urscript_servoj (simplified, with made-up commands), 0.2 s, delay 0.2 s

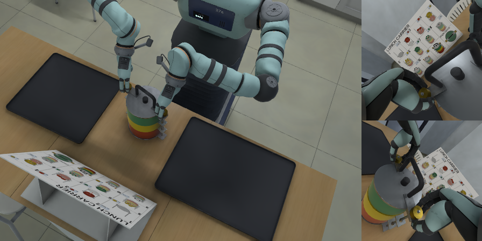R joints 114 75 -87 119 -126 71 -139, 549 -151 182, -1 -1 -100, 96 29 -1, 24, tips 11 23 104, 21 61 105, 5 58 105. L joints 95 35 -54 97 92 -121 114, 587 8 182, 0 0 -100, -100 0 0, 24, tips 17 -23 104, 20 -58 105, 5 -62 105. Torso joints 135. Base. Camera 1118 222 1125, -48 -13 -87, -40 91 8
right: servoj([1.9870, 1.3051, -1.5191, 2.0796, -2.2041, 1.2420, -2.4222])
right: rq_move(179)
right: set_thumb([0.011, 0.023, 0.104])
right: set_index([0.021, 0.061, 0.105])
right: set_middle([0.005, 0.058, 0.105])
left: servoj([1.6650, 0.6091, -0.9489, 1.6980, 1.5985, -2.1170, 1.9866])
left: rq_move(178)
left: set_thumb([0.017, -0.023, 0.104])
left: set_index([0.020, -0.058, 0.105])
left: set_middle([0.005, -0.062, 0.105])
set_torso([0.135])
set_base([0.000, 0.000, 0.0000])

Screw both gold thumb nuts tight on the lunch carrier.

right: servoj([1.9341, 1.3527, -1.4796, 2.0388, -1.9914, 1.0576, -2.7532])
right: rq_move(189)
right: set_thumb([0.013, 0.026, 0.104])
right: set_index([0.021, 0.059, 0.105])
right: set_middle([0.005, 0.057, 0.105])
left: servoj([1.8160, 0.5675, -1.1228, 1.6037, 1.8043, -2.3211, 2.5075])
left: rq_move(236)
left: set_thumb([0.014, -0.034, 0.101])
left: set_index([0.019, -0.052, 0.104])
left: set_middle([0.005, -0.055, 0.103])
set_base([0.000, 0.000, 0.0002])
